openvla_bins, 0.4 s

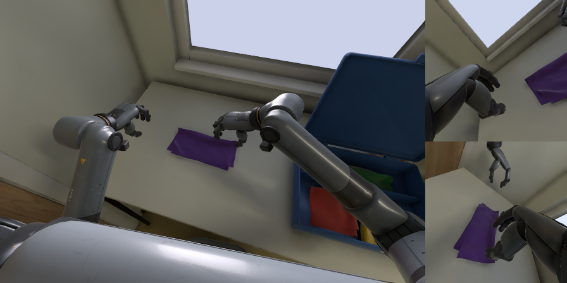R 53 -7 607, -11 50 86, -89 -43 14, 52, tips 17 12 124, 27 81 125, 6 81 124, -16 81 121. L -242 -54 619, 9 30 95, -27 93 -26, 40, tips 16 -19 123, 26 -75 125, 6 -75 125, -15 -75 121. Base. Head 10 56. Camera 1398, 0 -56 -83

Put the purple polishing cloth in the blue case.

96 129 141 124 125 111 138 128 128 128 128 128 128 128 128 128 128 128 128 128 128 128 128 128 128 106 128 128 128 128 128 128 128 128 128 128 128 128 128 128 128 128 128
